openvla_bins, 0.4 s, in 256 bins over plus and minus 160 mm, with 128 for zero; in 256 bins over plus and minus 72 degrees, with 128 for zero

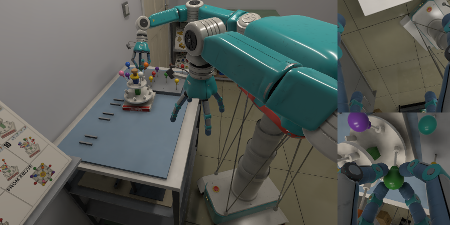R -148 -243 1002, -7 97 22, 95 -1 31, 23, tips 0 -18 123, 18 0 123, 0 18 123, -18 0 123. L 83 3 533, 4 76 64, -24 -62 75, 126, tips 0 73 123, 73 0 123, 0 -73 123, -73 0 123. Base. Camera 1473, -4 -76 -64

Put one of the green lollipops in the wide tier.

128 130 129 129 128 127 16 128 128 128 128 128 128 128 128 128 128 128 127 128 128 128 128 128 128 255 128 128 128 128 128 128 128 128 128 128 128 128 128 128 128
